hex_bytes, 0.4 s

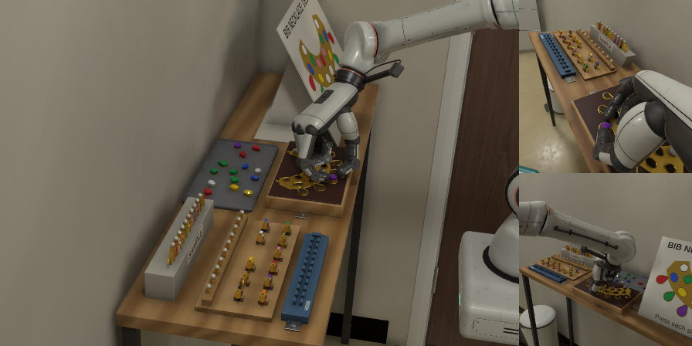R 174 801 1525, 17 94 -30, -89 1 -46, 7, tips 24 46 155, 25 87 157, 9 62 101, -14 58 88, -31 57 80. Base. Camera 1685, 2 46 89, 100 -4 0

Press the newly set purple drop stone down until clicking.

82080A7AA7EA7B87FAF3C8008008008008008007F87FF8158017FF8348087FF811800800800
